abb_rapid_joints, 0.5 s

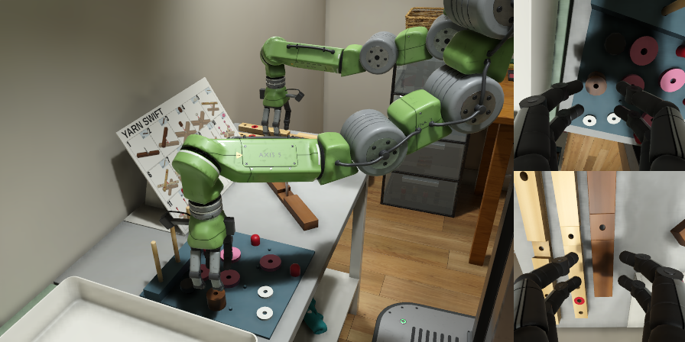R joints 3 18 42 33 37 -114 -53, 606 -223 81, 0 0 -100, 4 100 0, 52, tips 18 -34 146, 18 34 146, -18 34 146, -18 -34 146. L joints 31 8 48 42 41 -121 111, 502 452 84, 0 0 -100, 20 -98 0, 41, tips 18 29 147, 18 -29 146, -18 -29 146, -18 29 146. Torso joints 757. Base. Camera 143 1050 703, 34 -80 -49, -93 -36 -5
T_ROB_R: MoveAbsJ [2.8,18.4,41.8,33.1,37.5,-113.9,-53.0], vmax, fine, tool0;
T_ROB_R: g_MoveTo 51.6;
T_ROB_R: Set_thumb [18.4,-34.0,146.3];
T_ROB_R: Set_index [18.4,33.7,146.4];
T_ROB_R: Set_middle [-18.4,33.7,146.4];
T_ROB_R: Set_ring [-18.4,-33.7,146.5];
T_ROB_L: MoveAbsJ [31.2,7.9,47.6,42.3,41.2,-120.6,111.4], vmax, fine, tool0;
T_ROB_L: g_MoveTo 41.5;
T_ROB_L: Set_thumb [18.4,28.6,146.7];
T_ROB_L: Set_index [18.4,-28.9,146.4];
T_ROB_L: Set_middle [-18.4,-28.9,146.4];
T_ROB_L: Set_ring [-18.4,28.8,146.4];
Set_torso [757.2];
Set_base [0.0,0.0,0.0];

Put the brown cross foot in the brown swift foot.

T_ROB_R: MoveAbsJ [1.9,21.1,35.3,31.7,33.7,-106.5,-55.8], vmax, fine, tool0;
T_ROB_R: g_MoveTo 29.9;
T_ROB_R: Set_thumb [18.4,-27.2,145.3];
T_ROB_R: Set_index [18.4,24.0,144.8];
T_ROB_R: Set_middle [-18.4,24.0,144.8];
T_ROB_R: Set_ring [-18.4,-24.0,144.8];
T_ROB_L: g_MoveTo 41.7;
T_ROB_L: Set_thumb [18.4,28.9,146.8];
T_ROB_L: Set_index [18.4,-29.3,146.4];
T_ROB_L: Set_middle [-18.4,-29.3,146.4];
T_ROB_L: Set_ring [-18.4,29.2,146.4];
Set_base [0.1,0.0,0.0];
